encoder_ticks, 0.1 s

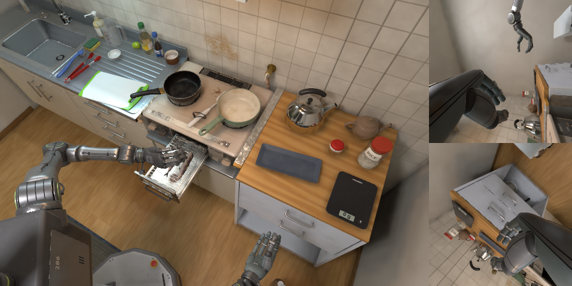R joints 27 -5 92 33 -58 137, 782 -9 269, 66 70 29, 30 10 -95, 40, tips 18 27 148, 25 84 149, 5 85 149, -15 85 145, -33 88 130. L joints -21 52 126 40 5 -47, 520 432 295, 96 14 -22, -24 82 -53, 19, tips 17 -37 148, 25 -74 149, 5 -75 148, -15 -75 145, -33 -78 130. Torso joints 672. Camera 558 -177 1331, 9 52 -85, 96 -27 -6
2361,1987,3099,2428,1392,3610,40,18,27,148,25,84,149,5,85,149,-15,85,145,-33,88,130,1814,2642,3481,2508,2103,1508,19,17,-37,148,25,-74,149,5,-75,148,-15,-75,145,-33,-78,130,672

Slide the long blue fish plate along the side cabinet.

2349,1986,3025,2424,1419,3630,40,18,27,148,25,84,149,5,84,149,-15,86,145,-32,88,130,1935,2639,3456,2515,1977,1481,19,18,-37,148,25,-74,149,5,-75,148,-15,-75,145,-33,-78,130,672
